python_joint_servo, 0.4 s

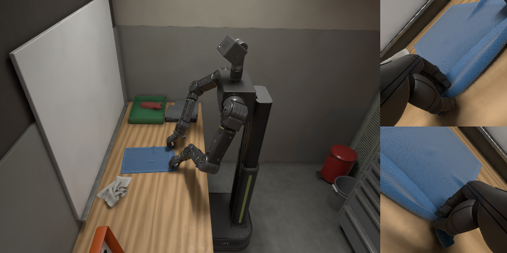R joints 44 41 -102 92 3 -42 89, 416 -150 23, -8 3 -100, 98 19 -7, 2, tips 15 29 105, 18 42 106, 1 44 107, -11 38 103, -23 40 91. L joints 23 22 -85 87 -21 -61 93, 388 24 15, 11 -3 -99, -99 5 -11, 17, tips 13 -24 105, 18 -52 105, 4 -53 105, -10 -53 102, -23 -55 92. Torso joints 917. Base. Camera 310 1260 1254, -1 -81 -59, -100 0 2
right.servo_j([0.769, 0.714, -1.783, 1.609, 0.061, -0.737, 1.559])
right.gripper.move(0.002)
right.move_thumb(0.015, 0.029, 0.105)
right.move_index(0.018, 0.042, 0.106)
right.move_middle(0.001, 0.044, 0.107)
right.move_ring(-0.011, 0.038, 0.103)
right.move_little(-0.023, 0.040, 0.091)
left.servo_j([0.401, 0.384, -1.476, 1.518, -0.362, -1.070, 1.619])
left.gripper.move(0.017)
left.move_thumb(0.013, -0.024, 0.105)
left.move_index(0.018, -0.052, 0.105)
left.move_middle(0.004, -0.053, 0.105)
left.move_ring(-0.010, -0.053, 0.102)
left.move_little(-0.023, -0.055, 0.092)
torso.move(0.917)
base.move(0.000, 0.000, 0.000)

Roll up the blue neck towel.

right.servo_j([0.770, 0.713, -1.784, 1.607, 0.063, -0.737, 1.558])
right.gripper.move(0.000)
right.move_thumb(0.020, 0.071, 0.079)
right.move_index(0.015, 0.018, 0.091)
right.move_middle(0.005, 0.030, 0.099)
right.move_ring(-0.011, 0.038, 0.102)
left.servo_j([0.411, 0.379, -1.471, 1.500, -0.346, -1.055, 1.610])
left.gripper.move(0.000)
left.move_thumb(0.012, -0.031, 0.104)
left.move_index(0.018, -0.043, 0.105)
left.move_middle(0.004, -0.046, 0.105)
left.move_ring(-0.010, -0.045, 0.102)
left.move_little(-0.024, -0.045, 0.092)
